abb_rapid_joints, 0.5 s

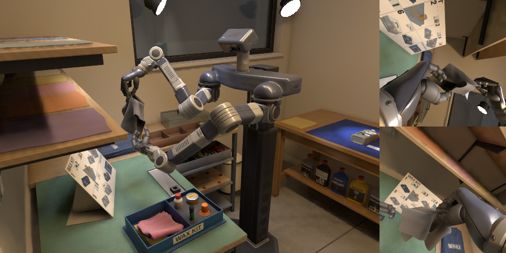R joints -35 93 39 93 -61 -101 -30, 549 -223 1272, 21 -5 -98, 96 -20 21, 0, tips 16 36 125, 25 50 126, 3 47 125, -10 43 56, -22 42 51. L joints 12 95 -139 61 -115 -65 0, 552 -90 1132, -37 -76 54, -58 64 51, 34, tips 15 -22 124, 23 -71 125, 6 -71 126, -10 -40 66, -22 -39 60. Torso joints 601. Base. Camera 955 988 1576, -49 -80 -35, -85 53 -3
T_ROB_R: MoveAbsJ [-35.2,92.8,38.9,92.5,-60.8,-101.4,-30.1], vmax, fine, tool0;
T_ROB_R: g_MoveTo 0.0;
T_ROB_R: Set_thumb [15.8,36.3,124.6];
T_ROB_R: Set_index [25.0,50.2,125.7];
T_ROB_R: Set_middle [3.3,47.1,125.0];
T_ROB_R: Set_ring [-10.1,42.9,55.8];
T_ROB_R: Set_little [-21.8,41.8,51.1];
T_ROB_L: MoveAbsJ [11.9,95.1,-138.5,61.0,-115.2,-65.5,0.1], vmax, fine, tool0;
T_ROB_L: g_MoveTo 33.8;
T_ROB_L: Set_thumb [14.8,-22.5,124.4];
T_ROB_L: Set_index [23.5,-71.4,125.2];
T_ROB_L: Set_middle [6.3,-71.1,125.6];
T_ROB_L: Set_ring [-9.9,-40.3,66.3];
T_ROB_L: Set_little [-21.7,-39.0,59.9];
Set_torso [601.4];
Set_base [0.0,0.0,0.0];

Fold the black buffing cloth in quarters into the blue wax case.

T_ROB_R: MoveAbsJ [-33.6,96.5,41.6,91.2,-58.8,-102.9,-36.3], vmax, fine, tool0;
T_ROB_R: Set_thumb [17.8,61.5,114.2];
T_ROB_R: Set_index [19.8,37.3,120.0];
T_ROB_R: Set_middle [4.7,37.6,118.3];
T_ROB_R: Set_ring [-10.6,42.5,56.3];
T_ROB_R: Set_little [-21.4,41.8,51.1];
T_ROB_L: MoveAbsJ [18.1,91.9,-127.8,72.1,-116.3,-49.0,19.2], vmax, fine, tool0;
T_ROB_L: g_MoveTo 33.9;
T_ROB_L: Set_thumb [14.7,-22.2,124.5];
T_ROB_L: Set_index [23.4,-71.4,125.8];
T_ROB_L: Set_middle [6.3,-70.9,124.7];
T_ROB_L: Set_ring [-10.0,-40.4,66.2];
T_ROB_L: Set_little [-21.4,-39.0,60.0];
Set_torso [602.4];
Set_base [0.0,0.1,0.0];
